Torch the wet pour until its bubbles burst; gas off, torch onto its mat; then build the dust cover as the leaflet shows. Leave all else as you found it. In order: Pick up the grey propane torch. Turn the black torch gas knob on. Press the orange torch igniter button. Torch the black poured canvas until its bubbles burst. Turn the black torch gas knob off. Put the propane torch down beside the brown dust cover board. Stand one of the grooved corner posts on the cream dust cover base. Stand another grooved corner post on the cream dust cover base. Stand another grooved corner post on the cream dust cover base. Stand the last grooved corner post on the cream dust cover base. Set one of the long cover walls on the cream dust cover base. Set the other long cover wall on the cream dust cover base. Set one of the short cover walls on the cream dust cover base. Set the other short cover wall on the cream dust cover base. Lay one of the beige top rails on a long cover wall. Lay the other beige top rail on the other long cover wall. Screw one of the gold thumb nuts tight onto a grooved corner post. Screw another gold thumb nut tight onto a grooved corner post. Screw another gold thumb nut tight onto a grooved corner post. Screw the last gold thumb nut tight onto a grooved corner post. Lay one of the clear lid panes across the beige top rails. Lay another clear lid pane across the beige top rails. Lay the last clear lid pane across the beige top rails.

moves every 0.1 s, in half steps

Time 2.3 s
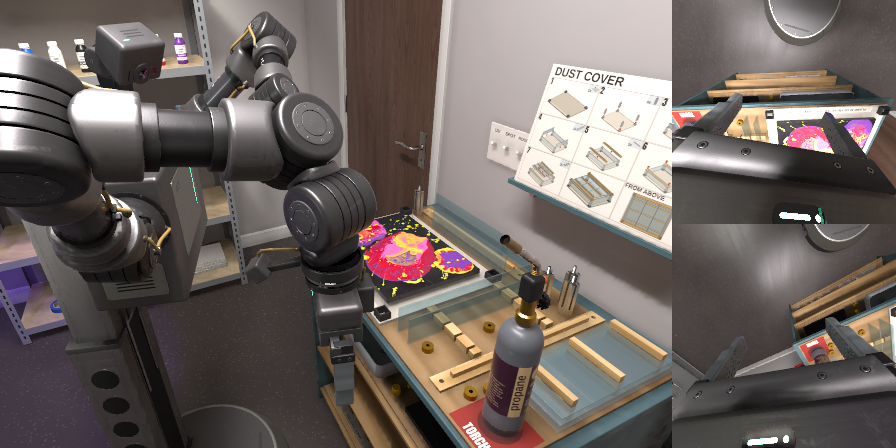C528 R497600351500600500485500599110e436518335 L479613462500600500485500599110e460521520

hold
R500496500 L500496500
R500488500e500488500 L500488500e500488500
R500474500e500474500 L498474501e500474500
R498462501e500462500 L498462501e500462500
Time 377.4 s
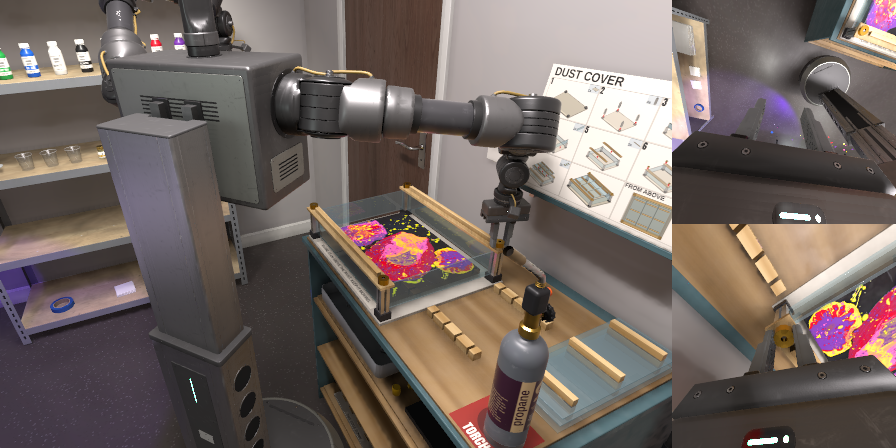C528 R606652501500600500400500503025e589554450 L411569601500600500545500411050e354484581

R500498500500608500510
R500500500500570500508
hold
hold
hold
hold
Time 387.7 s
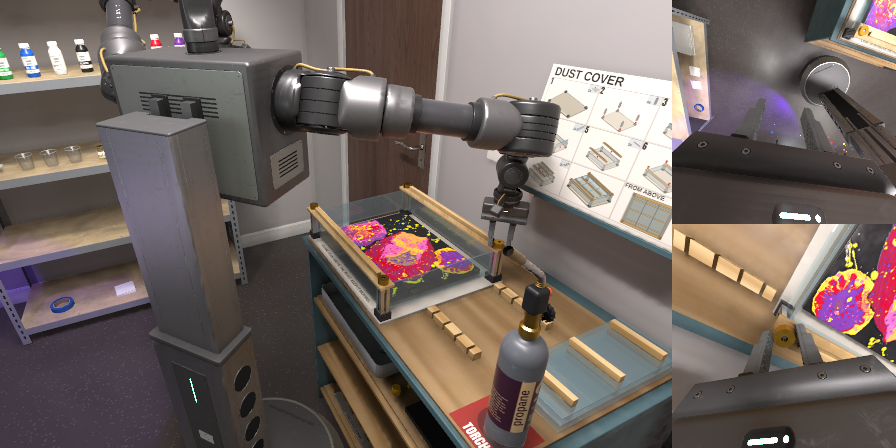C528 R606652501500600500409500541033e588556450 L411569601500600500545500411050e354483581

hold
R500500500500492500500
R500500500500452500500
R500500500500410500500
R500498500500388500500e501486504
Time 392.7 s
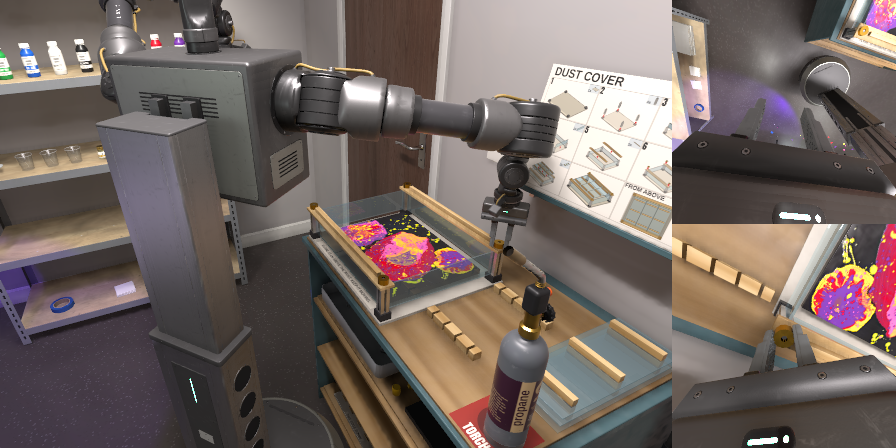C528 R606652501499600500410499543025e588556450 L411569601500600500545500411050e354483581

hold
R498500501500492500500
R498500501500452500500
R498498501500410500500e501488504
R500498500500390500500
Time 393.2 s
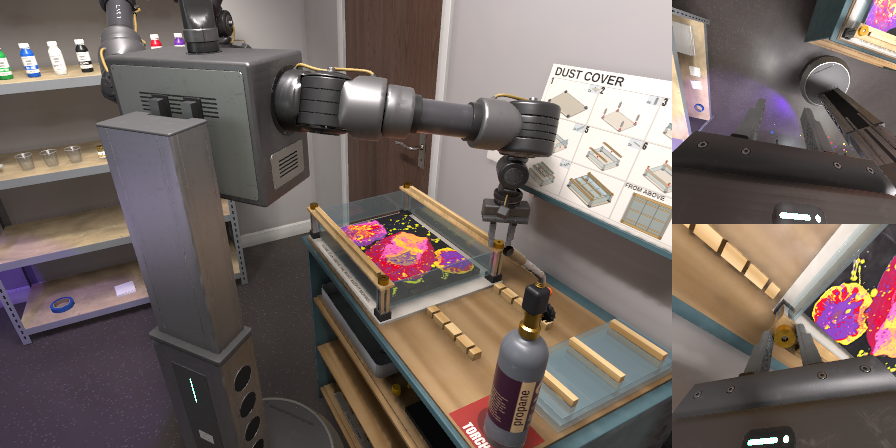C528 R606653501500600500401500511033e589555450 L412569601500600500545500411050e354483581

R500500500500388500500
R499502498500386500500
R500500500500384500500
R500498500500384500500e501486504
R500498500500394500483
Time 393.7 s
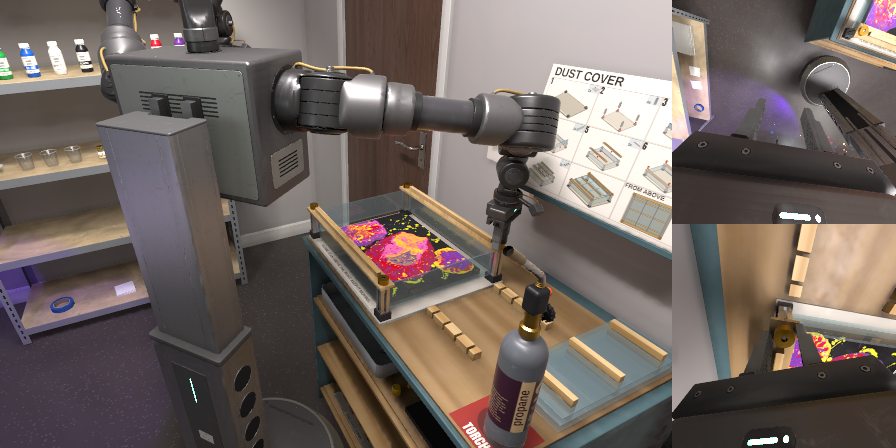C528 R606653501500600500440500420033e589553451 L412569601500600500545500411050e354483582

R500498500502432499500
hold
hold
R499500498500508500500
R500500500500546500500
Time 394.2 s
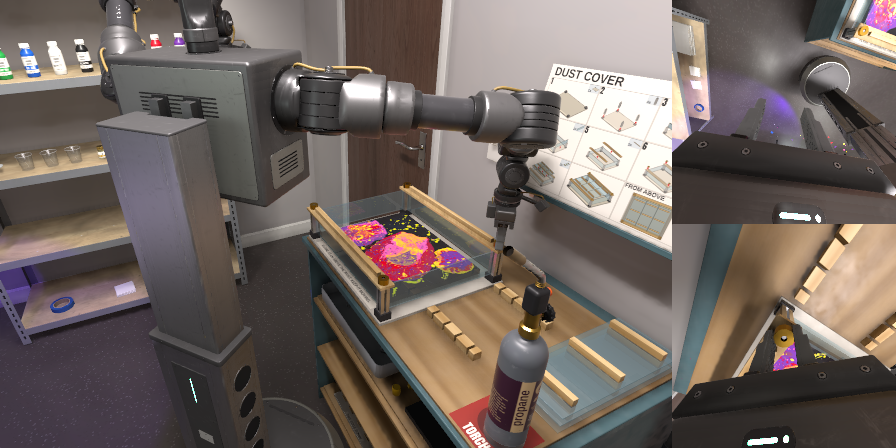C528 R606652501500600501465500406025e589552451 L411569601500600500545500411050e354483581

R500502500500590500500
R500502500500612500500
R500502500500614500500
R500502500500614500500e500502500
R500502500500616500500
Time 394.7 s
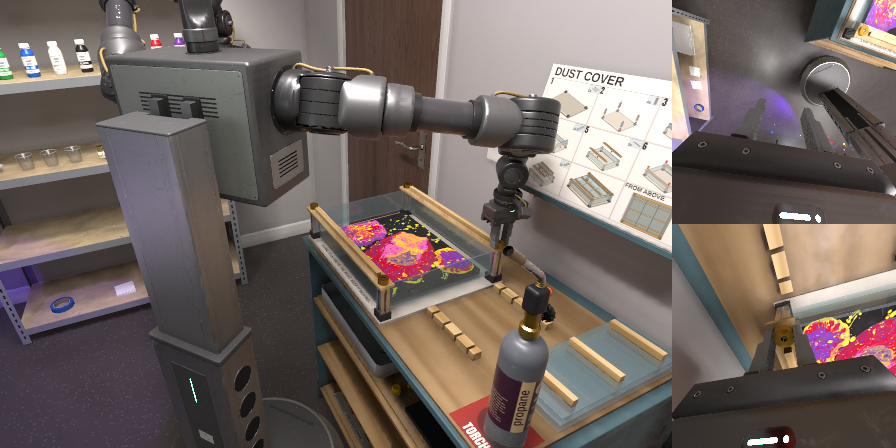C528 R606652501500600500404500472025e589554450 L411569601500600500545500411050e354483581

R500502500500616500500
R500502500500608500510
R502502499500568500508
R502502499500526500500
hold
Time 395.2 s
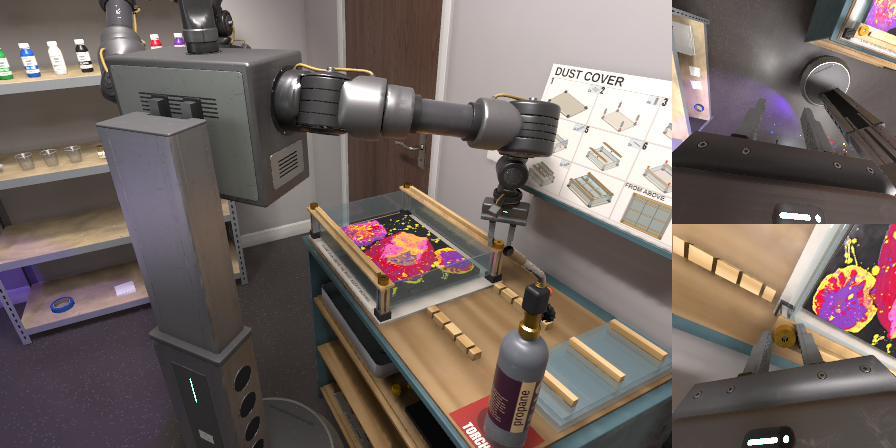C528 R606653501500600500410500543033e588556450 L411569601500600500545500411050e354483581

hold
hold
R498498501
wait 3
R500500500500454500500
R500500500500408500500
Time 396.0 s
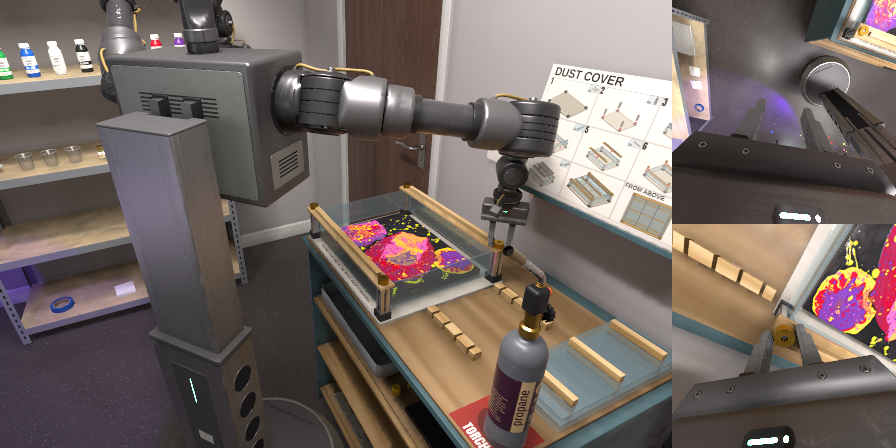C528 R606653501500600500405500532033e589556450 L411569601500600500545500411050e354483581

R500500500500388500500
R500498500500386500500e502488506
R500498500500384500500
R500500500500384500500
R499502498500384500500
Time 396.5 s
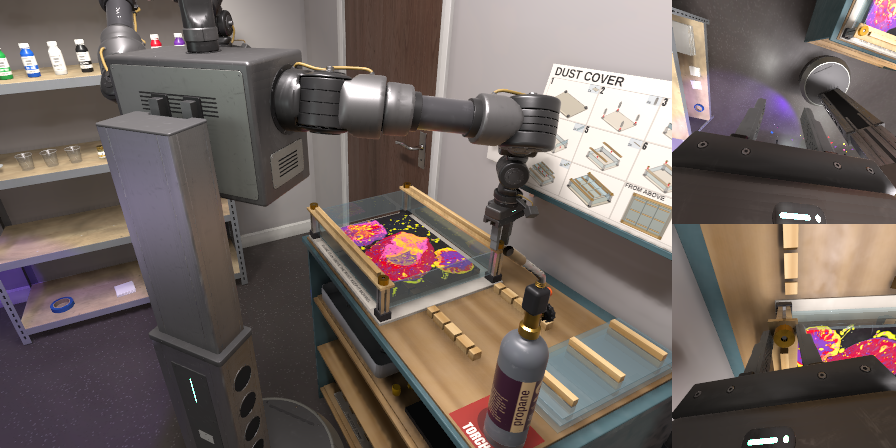C528 R606653501500600500424500434033e589554451 L411569601500600500545500411050e354483582

R500500500500392500483
R500498500500432500500
R498500501500474500500
hold
R500500500500508500500
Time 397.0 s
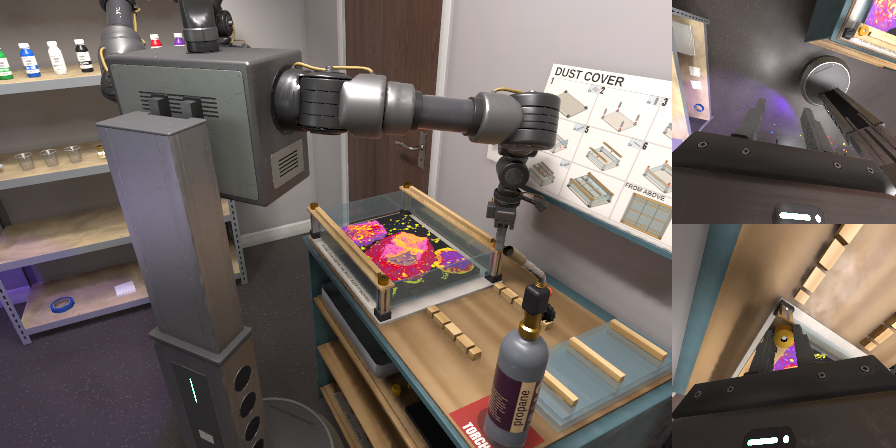C528 R606653501500600500467500406025e589553451 L411569601500600500545500411050e354483582

R500500500500546500500e500498500
R500500500500588500500
R500500500500610500500
R500500500500616500500
R500500500500616500500
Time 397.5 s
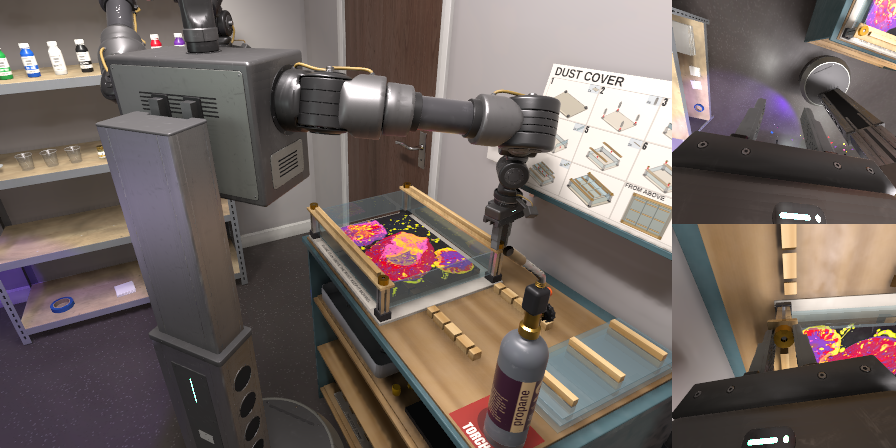C528 R606653501500600500412500453025e589554451 L411569601500600500545500411050e354483582

R500500500500614500500e499504496
R500500500500614500500
R500500500499608498510
R500500500499570498508
hold
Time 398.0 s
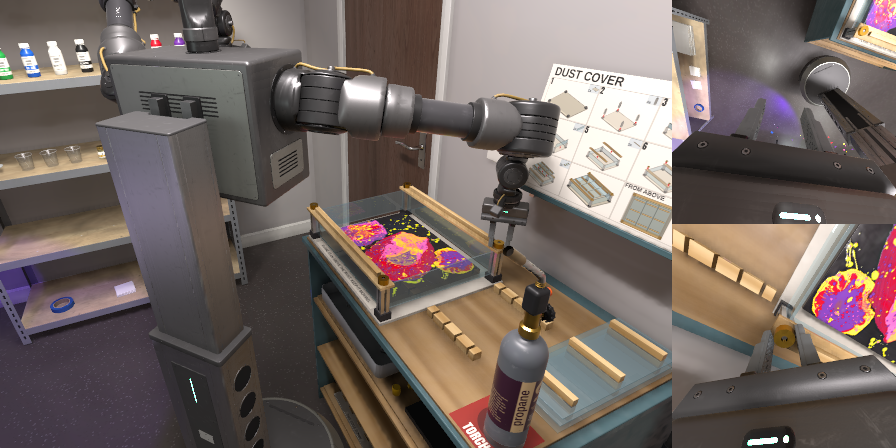C528 R606653501500600500409500541035e588556450 L411569601500600500545500411050e354483582

R500500500500504500500
R500500500500492500500
R500500500500454500500
R500498500500412500500
R500498500500388500500e501486504
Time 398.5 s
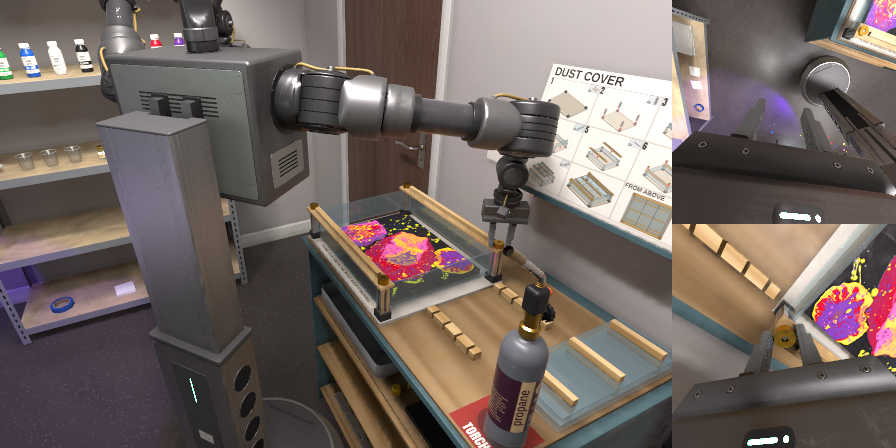C528 R606653501500600500401500512033e588556450 L411569601500600500545500411050e354483582

R500500500500386500500
R498500501500384500500
R498500501500386500500
R500500500500384500500
R500500500500392500483
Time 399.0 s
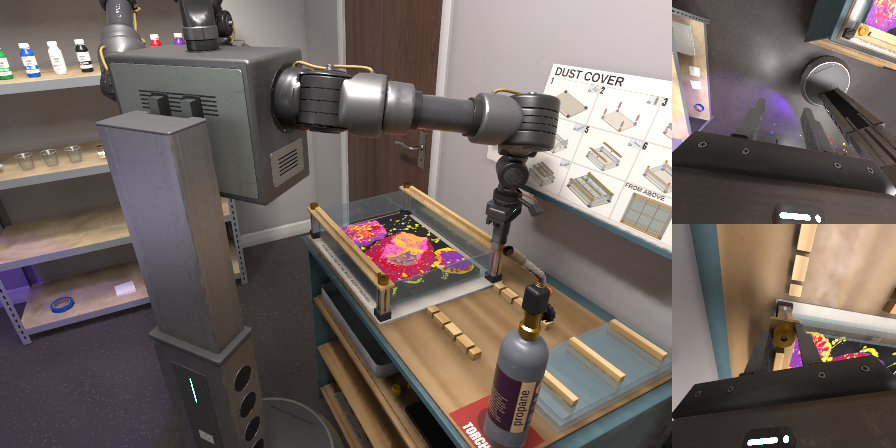C528 R606653501500600500440500420033e589553451 L411569601500600500545500411050e354483582

R499500498500432500500
hold
R500500500500496500500
R500500500500508500500
R500500500500546500500e500496500
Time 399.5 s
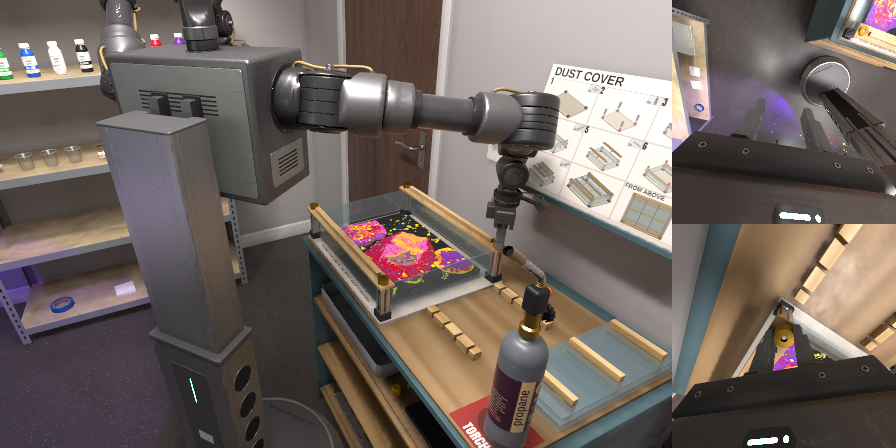C528 R606653501500600500465500406025e589553451 L411569601500600500545500411050e354483582

R500500500500588500500
R500500500500610500500
R500500500500616500500
R500500500500616500500
R500500500500614500500
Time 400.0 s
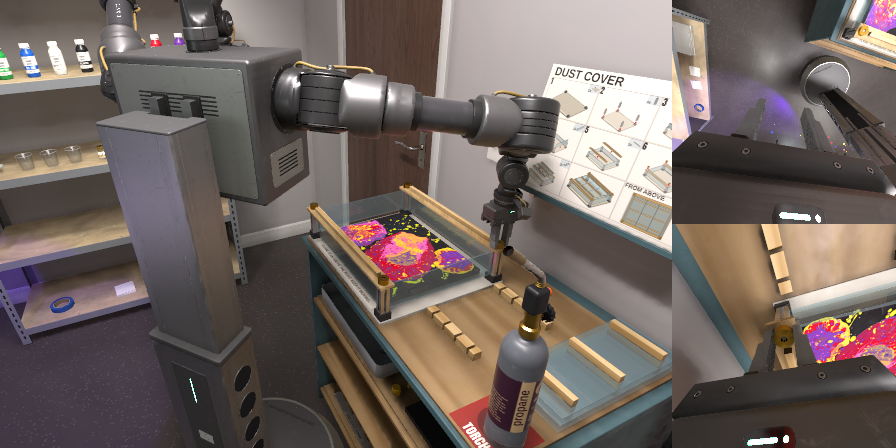C528 R606653501500600500404500473025e589555450 L411569601500600500545500411050e354483582

R500500500499614498500e499506496
R500500500499608498510
R502500499500568500508
R502500499500526500500
hold
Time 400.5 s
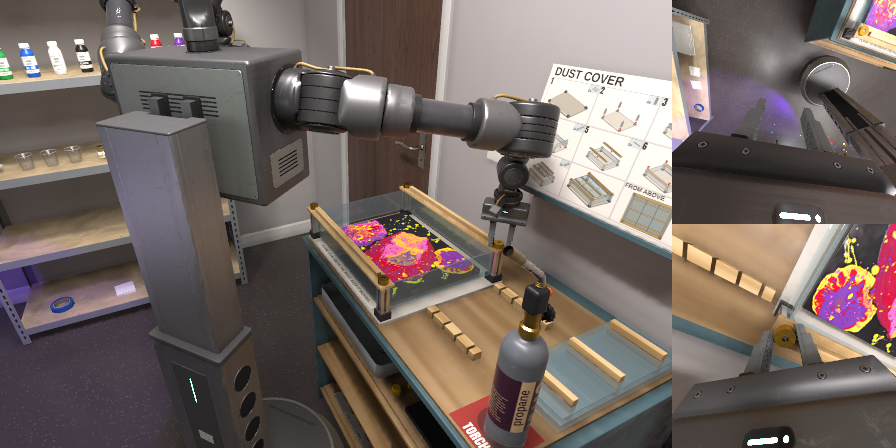C528 R606653501500600500410500543033e588556450 L411569601500600500545500411050e354483582

R498500501500492500500
R498498501500454500500
R498498501500412500500
R500500500500388500500e501486504
R500500500500386500500
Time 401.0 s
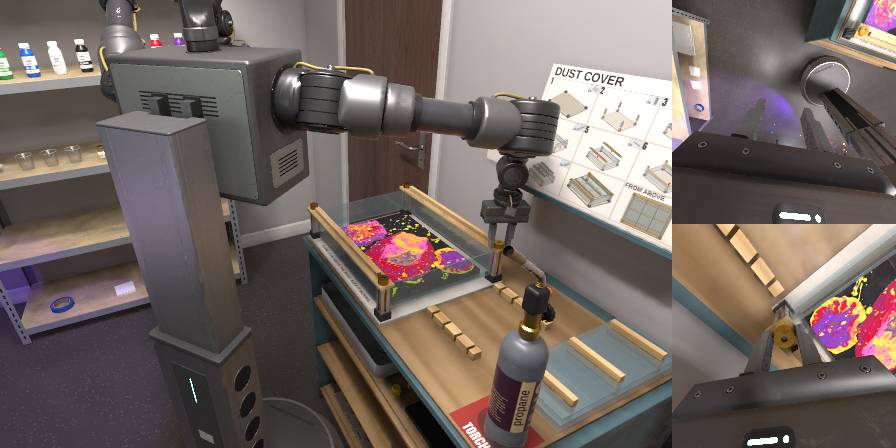C528 R606653501500600500400500491033e589555450 L411569601500600500545500411050e354483582

R500500500500384500500
R499500498500386500500
R500500500502386499500
R500500500502392499483
R500500500499432498500
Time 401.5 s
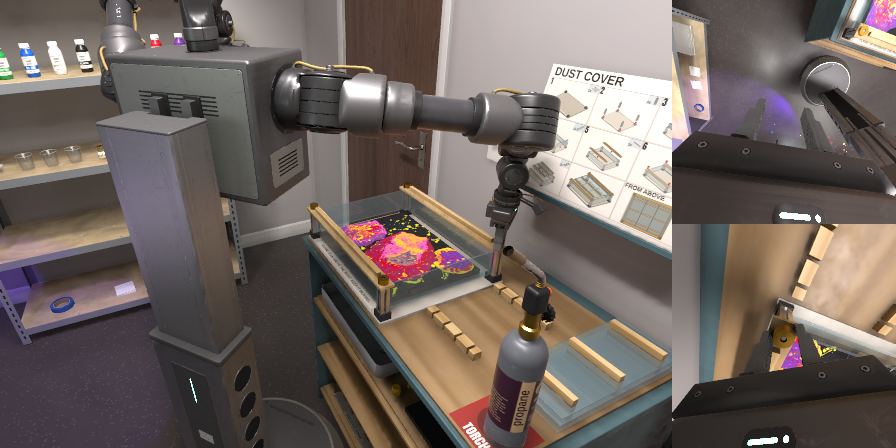C528 R606653501500600500456500410027e589553451 L411569601500600500545500411050e354483582

R500498500499474498500
R500498500500496500500
R500498500500508500500
R500498500500548500500e500496500
R499498498500590500500
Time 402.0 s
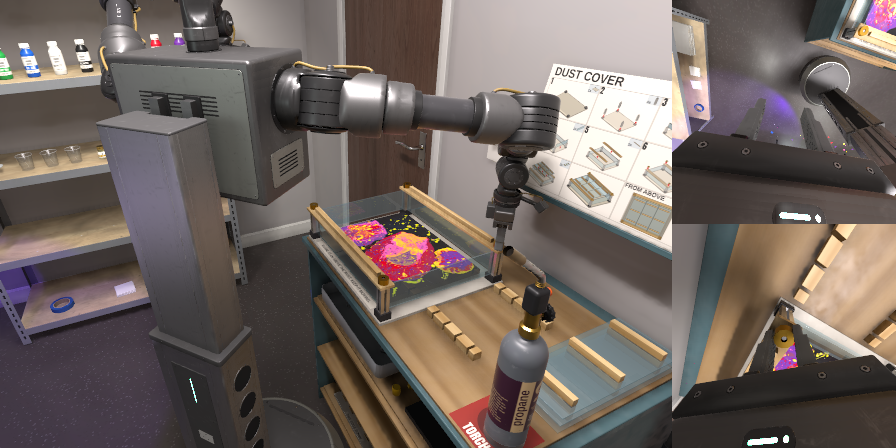C528 R606653501500600500455500411025e589553451 L412569601500600500545500411050e354483582

R500498500500610500500
R500500500500614500500
R500500500500616500500
R500498500500616500500
R500500500500614500500e499504496
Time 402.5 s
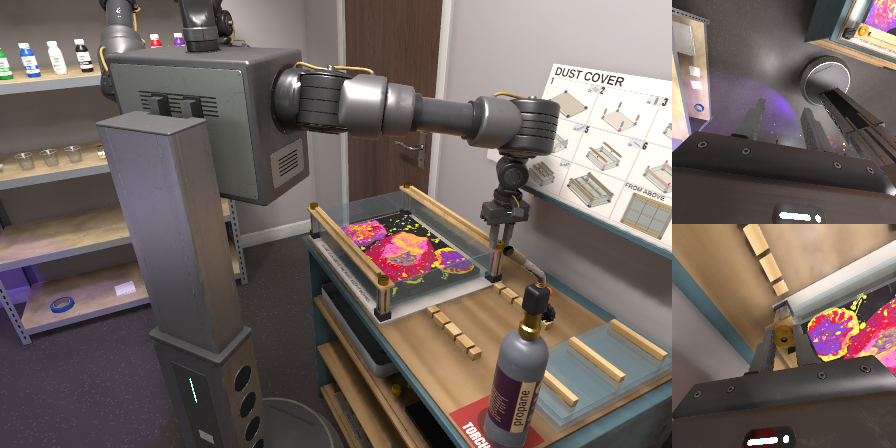C528 R606653501500600500400500493025e588556450 L411569601500600500545500411050e354483582

R500500500500606500510
R500498500499568498508
R500500500499528498500
hold
R500500500502492499500
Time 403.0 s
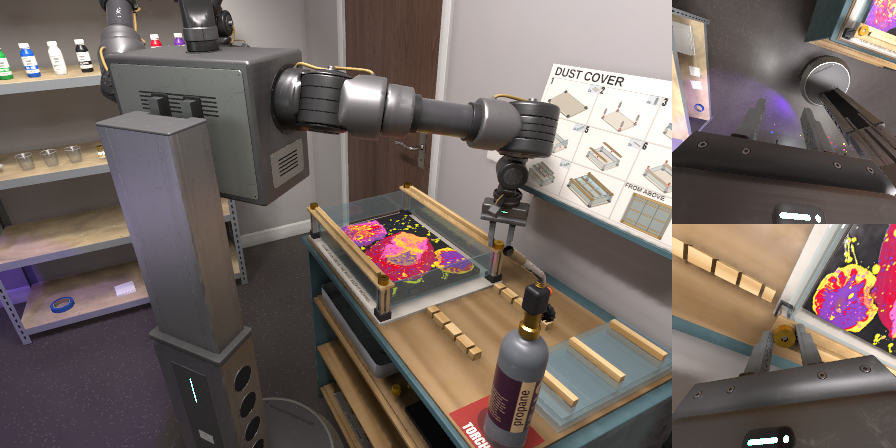C528 R606653501500600500410500544033e588556450 L411569601500600500545500411050e354483582

R500498500502452499500
R499500498500410500500
R500500500498390501500
R500500500500386500500e503486508
R498500501500384500500 L500500500
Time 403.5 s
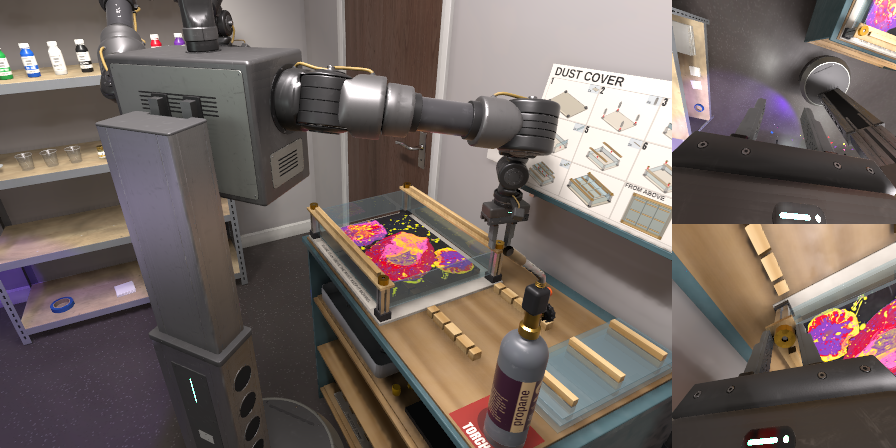C528 R606653501500600500404500471033e589555451 L411569601500600500545500411050e354483582

R498498501500384500500
R500500500500386500500
R500500500500394500483
R500500500500432500500
R500500500500474500500
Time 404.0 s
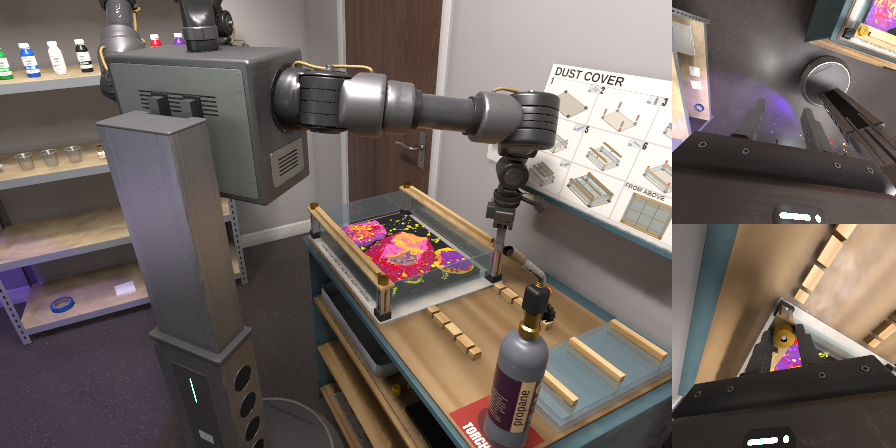C528 R606653501500600500465500406026e589553451 L411569601500600500545500411050e354483582

hold
hold
hold
R499500498500546500500
R500500500500594500500
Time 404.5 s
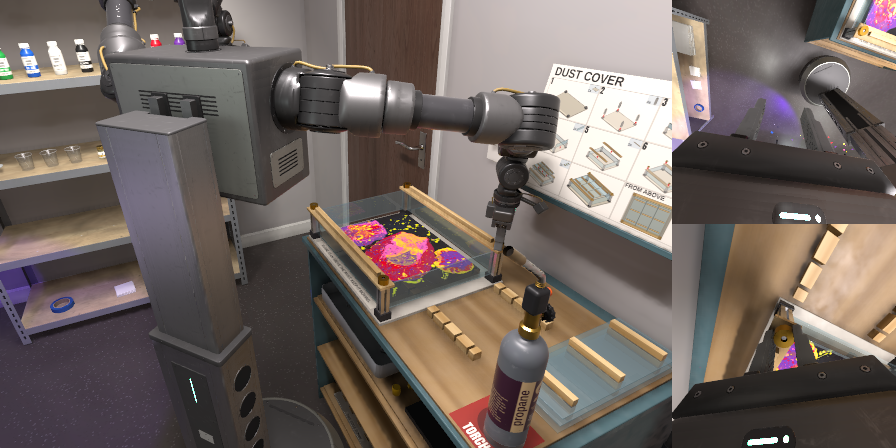C528 R606653501500600500447500415025e589553451 L411569601500600500545500411050e354483582

R500500500500614500500e499504496
R500500500500614500500
R500500500500614500500
R500500500500616500500
R500500500500614500500
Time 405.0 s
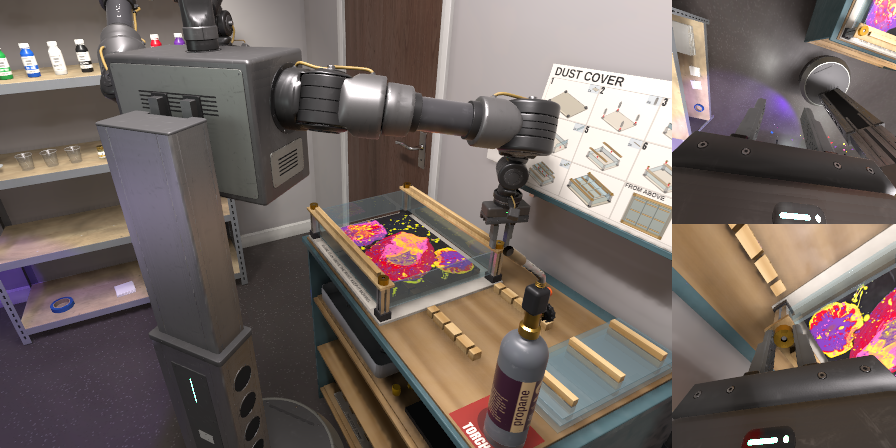C528 R606653501500600500400500503025e588555450 L411569601500600500545500411050e354483582

R500500500500608500510
R500500500500570500508e500498500
hold
hold
R500500500500500500500
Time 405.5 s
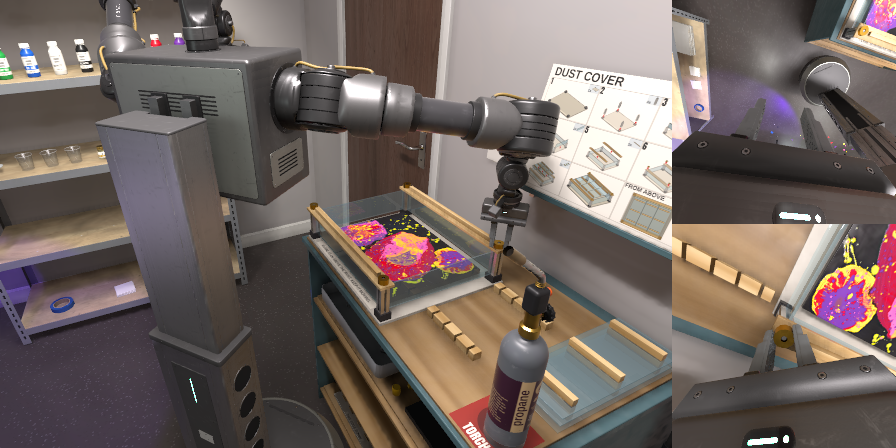C528 R606653501500600500410500543025e588556450 L411569601500600500545500411050e354483582

hold
hold
hold
R500498500500492500500
R500498500500454500500
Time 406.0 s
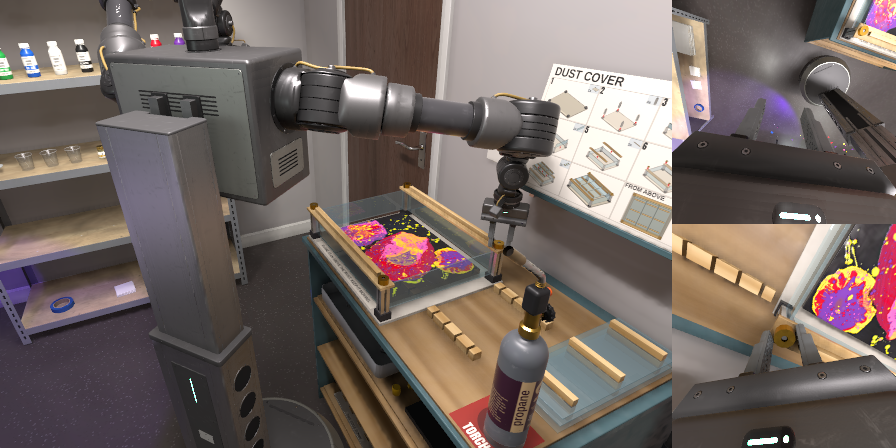C528 R606653501500600500407500538033e588556450 L411569601500600500545500411050e354483582

R500500500500412500500
R500500500499390498500
R500500500499386498500
R500500500500384500500
R500500500500384500500
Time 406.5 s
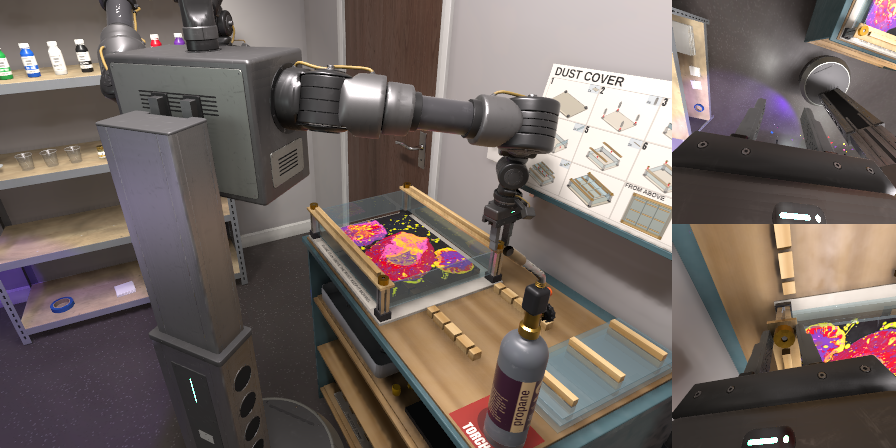C528 R606653501500600500418500443033e589555451 L411569601500600500545500411050e354483582

R500500500500386500500e501486504
R499500498500392500483
R500498500500430500500
hold
hold
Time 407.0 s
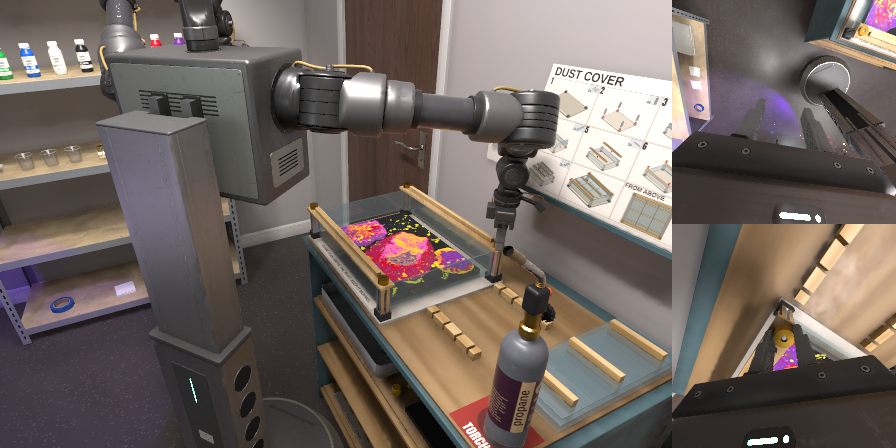C528 R606653501500600500467500406025e589552451 L411569601500600500545500411050e354483582

R500500500500508500500
R500500500500546500500
R500500500500590500500
R500500500500610500500
R500500500500614500500
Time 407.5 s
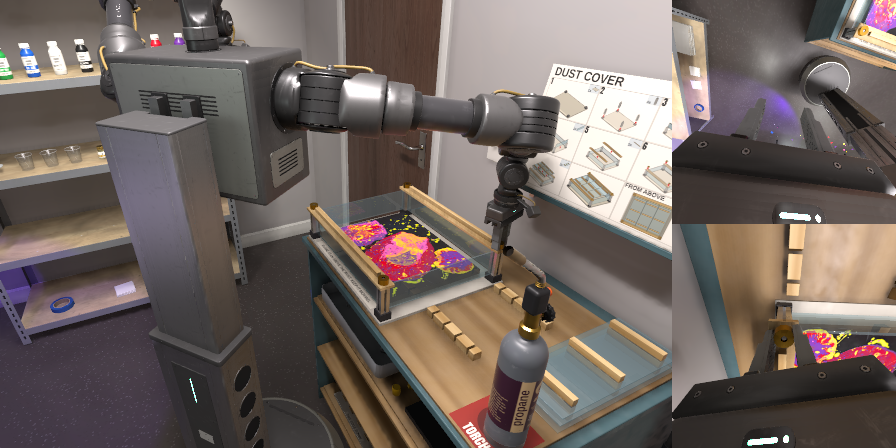C528 R606653501500600500417500444025e589554451 L411569601500600500545500411050e354483582

R500500500500614500500e499504496
R500500500500616500500
R500500500500614500500
R500500500499606498510
R500500500499568498508
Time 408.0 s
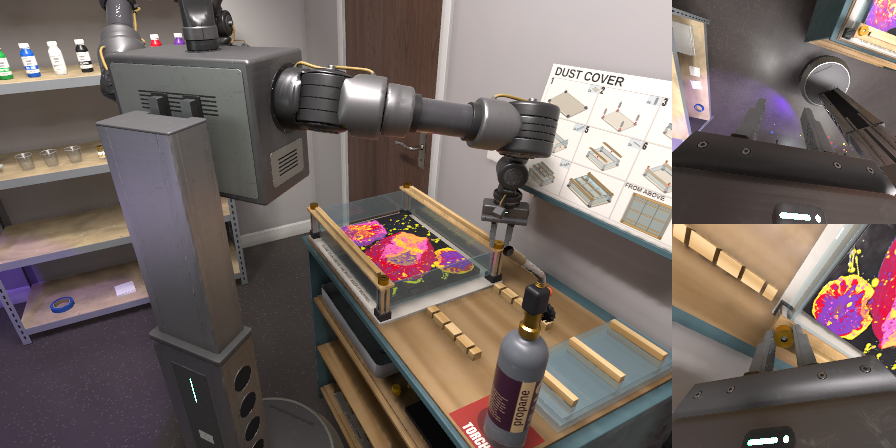C528 R606653501500600500408500538030e588556450 L411569601500600500545500411050e354483582

R500500500500528500500
R500500500
R500500500500492500500
R500500500500452500500
R500500500500410500500e503488503
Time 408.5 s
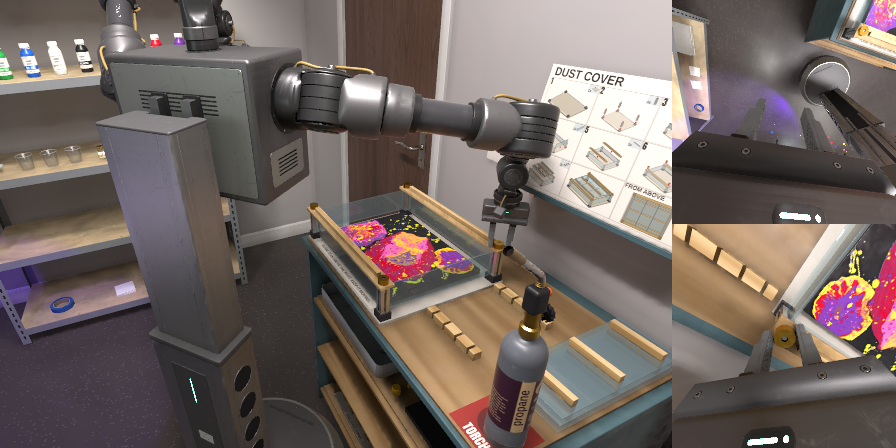C528 R606653501500600500402500522033e588556450 L411569601500600500545500411050e354483582

R500500500500390500500
R498500501500386500500
R500500500502386499500
R500500500500384500500
R499500498500384500500e501490504
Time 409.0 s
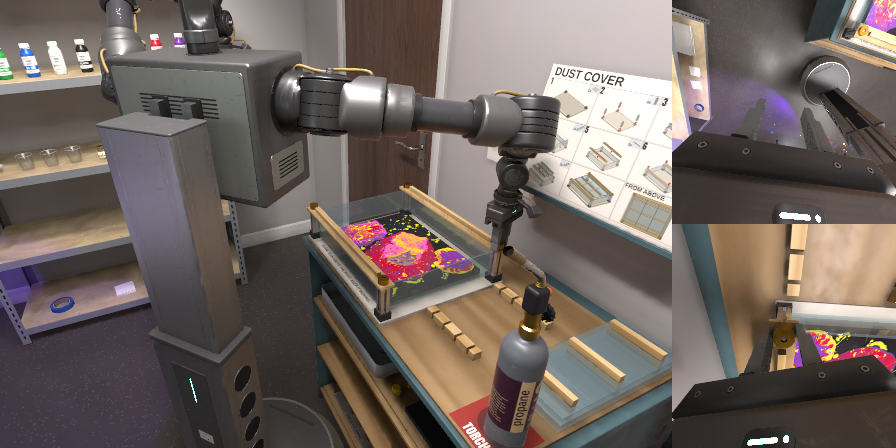C528 R606653501500600500432500426033e589554451 L412569601500600500545500411050e354483581

R500500500500394500483
R500500500500432500500
hold
hold
R499500498500508500500
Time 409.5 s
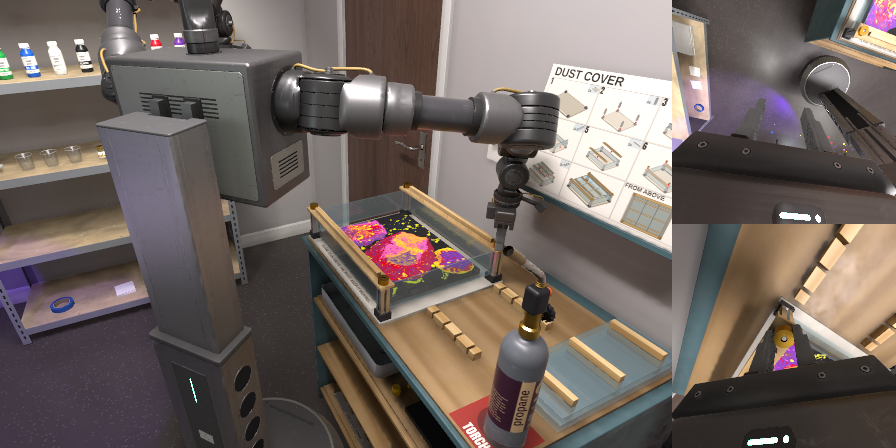C528 R606653501500600500466500406025e589553451 L411569601500600500545500411050e354483581

R499500498500544500500
R500500500500578500500
R500500500500576500500
R500500500500472500500
hold
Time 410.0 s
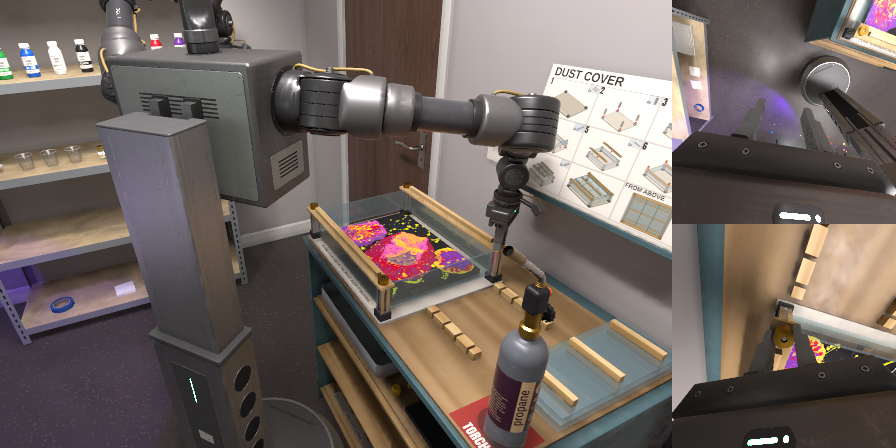C528 R606653501500600500450500414025e589554451 L411569601500600500545500411050e354483581

hold
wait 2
R498500501500504500500
R498500501500510500500
R498500501500512500500
hold
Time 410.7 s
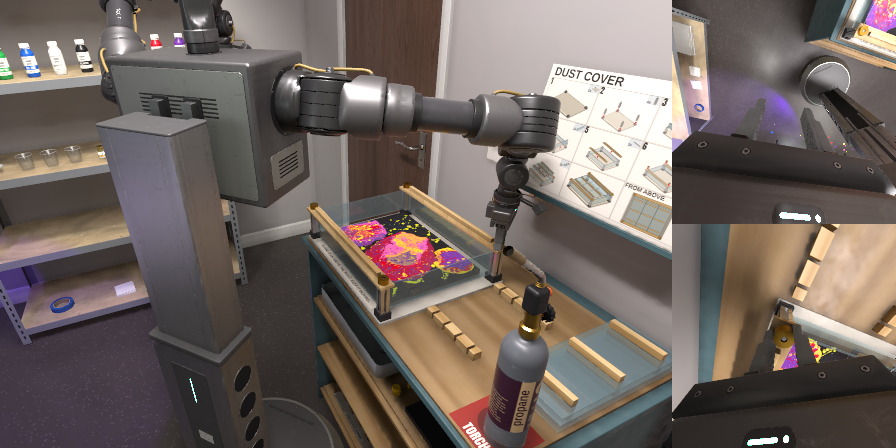C528 R606653501500600500448500414025e589554451 L412569601500600500545500411050e354483581

hold
R500500500500504500510
hold
hold
hold
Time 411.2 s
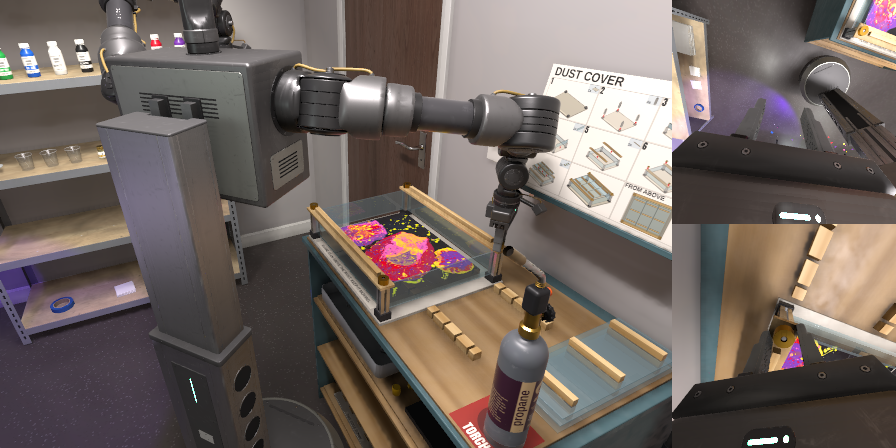C528 R606653501500600500447500415035e589554451 L411569601500600500545500411050e354483581

hold
R500496500
R499490498
R501472496
R503454490
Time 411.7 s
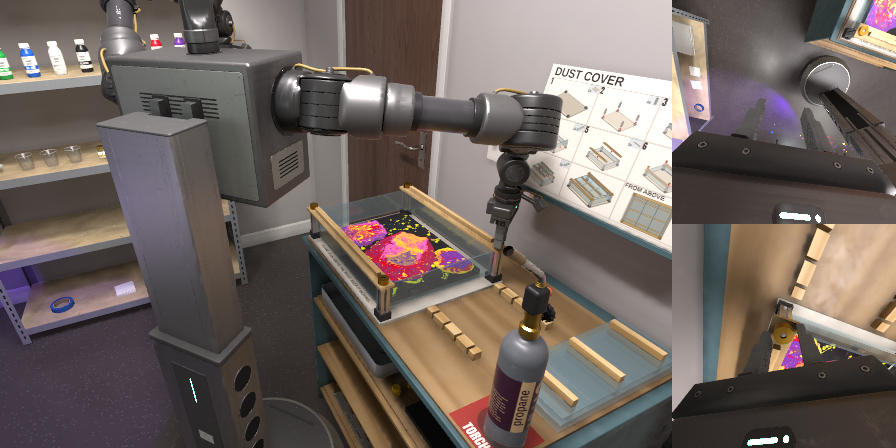C528 R606649500500600500447500415035e589553450 L412569601500600500545500411050e354483581

R507440477
R511438458
R520466434
R525502413
R532532394
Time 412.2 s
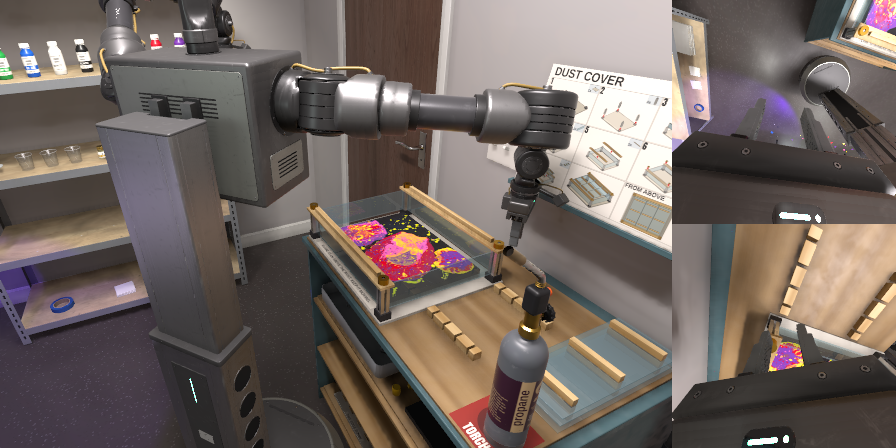C528 R611641485500600500447500415035e588548436 L411569601500600500545500411050e354483581

R535546387500504500505
R537546384500510500500
R537540380500516500500
R539532379500522500500
R540526376500528500500
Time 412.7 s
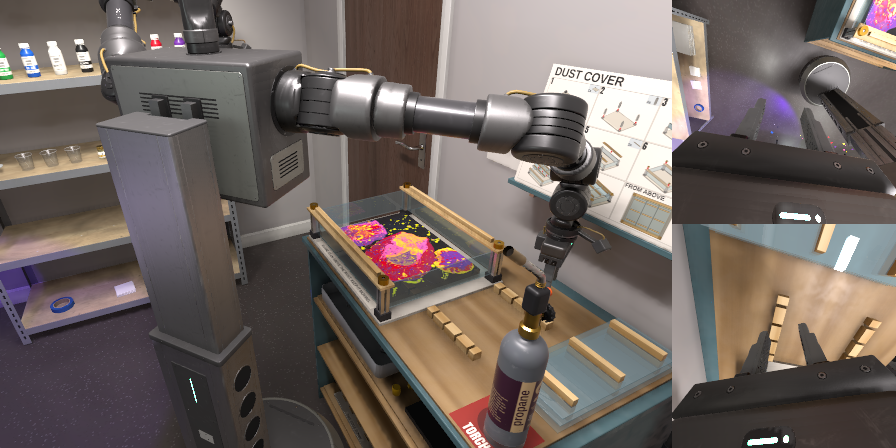C528 R621652453499600500436500423040e584548421 L411569601500600500545500411050e354483581

R540522375500530500500
R540522376499532498500
R536518382499534498500
R531510392500536500500
R522504414500534500500
